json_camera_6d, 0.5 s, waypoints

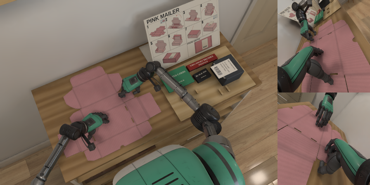R -51 15 1337, -15 49 86, -91 27 -31, 25, tips 17 19 107, 16 74 108, 6 43 74, -10 40 66, -21 39 59. L -192 174 1240, 0 40 91, -68 67 -30, 96, tips 15 12 123, 21 -106 124, 4 -106 126, -13 -107 122, -28 -104 102. Base. Camera 2004, 1 -44 -90
{"right": {"position": [-0.051, 0.015, 1.337], "rotation": [0.383, 0.831, -0.404, -0.912, 0.270, -0.310], "gripper": 0.025, "thumb": [0.017, 0.019, 0.107], "index": [0.016, 0.074, 0.108], "middle": [0.006, 0.043, 0.074], "ring": [-0.010, 0.040, 0.066], "little": [-0.021, 0.039, 0.059]}, "left": {"position": [-0.192, 0.174, 1.240], "rotation": [0.736, 0.620, -0.272, -0.677, 0.672, -0.300], "gripper": 0.096, "thumb": [0.015, 0.012, 0.123], "index": [0.021, -0.106, 0.124], "middle": [0.004, -0.106, 0.126], "ring": [-0.013, -0.107, 0.122], "little": [-0.028, -0.104, 0.102]}, "base": [0.000, 0.000, 0.000]}

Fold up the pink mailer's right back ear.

{"right": {"position": [-0.061, 0.012, 1.323], "rotation": [0.383, 0.829, -0.408, -0.912, 0.269, -0.311], "gripper": 0.025, "thumb": [0.016, 0.019, 0.107], "index": [0.016, 0.074, 0.108], "middle": [0.006, 0.043, 0.075], "ring": [-0.010, 0.040, 0.066], "little": [-0.021, 0.039, 0.059]}, "left": {"position": [-0.193, 0.184, 1.256], "rotation": [0.737, 0.612, -0.288, -0.676, 0.656, -0.335], "gripper": 0.096, "thumb": [0.016, 0.007, 0.125], "index": [0.021, -0.106, 0.124], "middle": [0.002, -0.114, 0.126], "ring": [-0.013, -0.107, 0.122], "little": [-0.028, -0.104, 0.102]}, "base": [0.000, 0.000, 0.000]}
